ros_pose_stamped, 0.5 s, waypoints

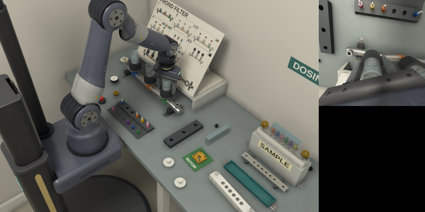R 462 13 898, 0 0 -100, -46 89 0, 58. Base. Camera -233 -850 1892, 43 57 -70, 79 -61 -1
pose: {position: {x: 0.4616, y: 0.0126, z: 0.8983}, orientation: {x: 0.237, y: -0.971, z: 0.001, w: 0.000}}
gripper: {position: 0.0577}
base: {forward: 0.0000, left: 0.0000, turn_left: 0.000}

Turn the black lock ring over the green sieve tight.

pose: {position: {x: 0.4611, y: 0.0131, z: 0.8988}, orientation: {x: 0.159, y: -0.987, z: 0.001, w: 0.001}}
gripper: {position: 0.0491}
base: {forward: -0.0002, left: 0.0000, turn_left: 0.000}
